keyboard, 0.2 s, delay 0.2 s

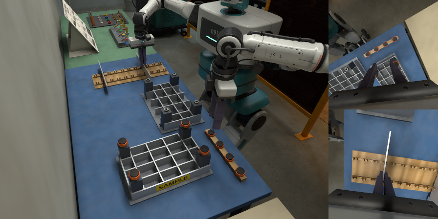R -121 639 1147, 0 100 0, -93 0 -36, 4. L 161 494 538, 0 100 1, 1 1 -100, 48. Base. Camera 687, 0 64 76, 100 0 0

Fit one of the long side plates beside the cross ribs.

R> d1 r44 s8 x4
